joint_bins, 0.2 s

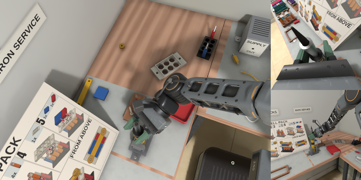R joints 16 27 105 -101 -60 -124, 583 13 176, 48 74 -46, 84 -55 -1, 43. Torso joints 521. Camera 480 141 828, 21 -36 -91, -94 -34 -8

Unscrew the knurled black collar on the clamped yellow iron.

114 106 163 200 185 108 118 128
